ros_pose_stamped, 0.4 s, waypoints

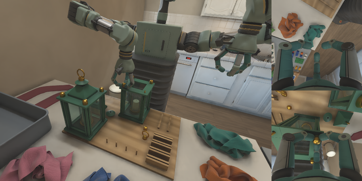R 420 -56 208, -1 0 -100, -38 -93 1, 15, tips 0 -16 132, 14 7 132, -14 7 132. L 369 371 360, -1 0 -100, -56 -83 0, 29, tips 0 23 133, 19 -11 133, -20 -11 133. Base. Camera 963 185 530, -83 -27 -50, -36 93 9
right_pose: {position: {x: 0.4204, y: -0.0562, z: 0.2081}, orientation: {x: 0.981, y: -0.192, z: -0.002, w: 0.003}}
right_gripper: {position: 0.0151}
right_thumb: {thumb_x: 0.0000, thumb_y: -0.0157, thumb_z: 0.1323}
right_index: {index_x: 0.0136, index_y: 0.0075, index_z: 0.1325}
right_middle: {middle_x: -0.0137, middle_y: 0.0073, middle_z: 0.1322}
left_pose: {position: {x: 0.3690, y: 0.3710, z: 0.3605}, orientation: {x: 0.956, y: -0.294, z: -0.002, w: 0.001}}
left_gripper: {position: 0.0291}
left_thumb: {thumb_x: 0.0000, thumb_y: 0.0228, thumb_z: 0.1329}
left_index: {index_x: 0.0194, index_y: -0.0111, index_z: 0.1326}
left_middle: {middle_x: -0.0196, middle_y: -0.0110, middle_z: 0.1328}
base: {forward: 0.0000, left: 0.0000, turn_left: 0.000}

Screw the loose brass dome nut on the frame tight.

right_pose: {position: {x: 0.4204, y: -0.0562, z: 0.2081}, orientation: {x: 0.768, y: -0.640, z: -0.001, w: 0.004}}
right_gripper: {position: 0.0006}
right_thumb: {thumb_x: 0.0000, thumb_y: -0.0114, thumb_z: 0.1296}
right_index: {index_x: 0.0061, index_y: 0.0045, index_z: 0.1275}
right_middle: {middle_x: -0.0067, middle_y: 0.0041, middle_z: 0.1284}
left_pose: {position: {x: 0.3691, y: 0.3709, z: 0.3605}, orientation: {x: 0.956, y: -0.294, z: -0.002, w: 0.001}}
left_gripper: {position: 0.0288}
left_thumb: {thumb_x: 0.0000, thumb_y: 0.0227, thumb_z: 0.1329}
left_index: {index_x: 0.0195, index_y: -0.0111, index_z: 0.1325}
left_middle: {middle_x: -0.0198, middle_y: -0.0112, middle_z: 0.1330}
base: {forward: -0.0001, left: -0.0003, turn_left: 0.000}
